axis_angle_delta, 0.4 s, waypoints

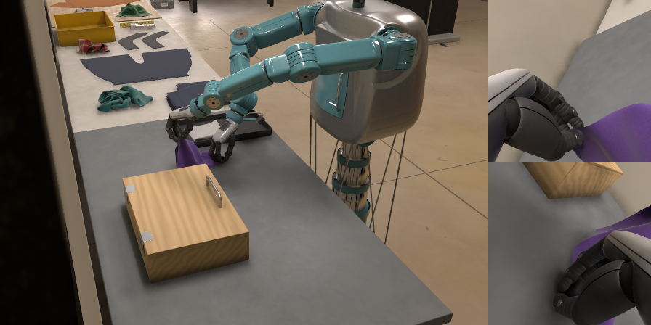R 512 -25 864, 1 0 -100, 95 32 1, 6, tips 16 40 121, 21 58 123, 4 63 123. L 665 -16 977, 13 -12 -98, -73 66 -17, 0, tips 15 -42 122, 21 -55 124, 4 -54 124. Base. Camera 1010 1498 1736, -31 -82 -48, -94 35 0

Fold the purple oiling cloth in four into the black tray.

right position: 0.0 0.0 -0.1; rotation: 0.18 0.98 0.01 0.1; gripper: 0.1; thumb: -0.1 0.3 0.0; index: 0.0 -0.4 0.0; middle: 0.0 -0.4 0.0
left position: 0.0 0.0 0.0; thumb: 0.2 -1.2 -0.5; index: -0.1 0.9 -0.4; middle: 0.0 0.3 -0.1
